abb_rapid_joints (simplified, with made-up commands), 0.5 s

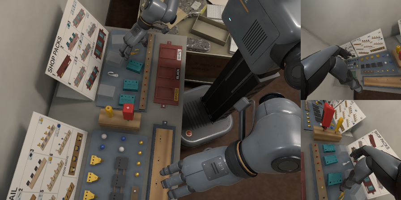R joints -1 71 -39 133 19 -51 52, 443 -220 178, 0 0 -100, 96 26 0, 96, tips 17 -10 123, 29 102 124, 6 104 125, -13 41 67. L joints 21 87 13 124 84 -91 39, 500 348 558, 0 0 -100, -100 0 0, 96, tips 17 13 122, 29 -106 123, 6 -107 125, -18 -107 121. Torso joints 813. Base. Camera 628 347 1097, -17 -32 -93, -94 34 6
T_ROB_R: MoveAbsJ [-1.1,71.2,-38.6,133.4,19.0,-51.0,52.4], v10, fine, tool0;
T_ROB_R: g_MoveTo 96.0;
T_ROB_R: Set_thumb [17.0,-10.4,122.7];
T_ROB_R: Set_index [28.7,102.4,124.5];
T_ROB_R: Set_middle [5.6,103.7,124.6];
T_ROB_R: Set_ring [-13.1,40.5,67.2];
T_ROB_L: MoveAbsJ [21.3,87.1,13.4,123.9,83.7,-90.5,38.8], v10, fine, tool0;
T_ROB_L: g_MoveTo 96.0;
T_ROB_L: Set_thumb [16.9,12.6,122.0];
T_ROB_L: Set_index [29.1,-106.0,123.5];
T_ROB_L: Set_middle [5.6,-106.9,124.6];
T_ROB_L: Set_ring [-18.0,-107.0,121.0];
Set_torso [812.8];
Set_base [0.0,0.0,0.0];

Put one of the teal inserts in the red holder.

T_ROB_R: MoveAbsJ [3.1,73.1,-46.9,124.4,26.8,-34.0,33.4], v150, fine, tool0;
T_ROB_R: g_MoveTo 71.1;
T_ROB_R: Set_thumb [17.1,1.9,123.9];
T_ROB_R: Set_index [27.7,89.7,124.8];
T_ROB_R: Set_middle [5.6,90.4,124.6];
T_ROB_R: Set_ring [-13.0,40.0,67.3];
